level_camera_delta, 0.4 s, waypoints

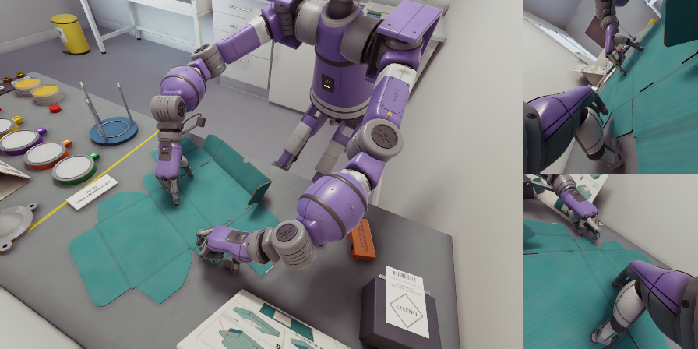R -185 562 443, 17 99 -4, -16 -1 -99, 62, tips 18 -7 123, 15 96 126, 6 44 74, -10 40 66. L -70 565 241, -40 91 -13, 84 32 -43, 31, tips 16 -15 108, 16 -79 109, 6 -44 74, -10 -40 66. Base. Camera 1378, 6 74 67, 100 -8 0

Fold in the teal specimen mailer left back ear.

R502513503501500499501t501500500i501500500m500500500r500500500 L489507510501500500501t500500500i500500500m500500500r500500500 B500500500
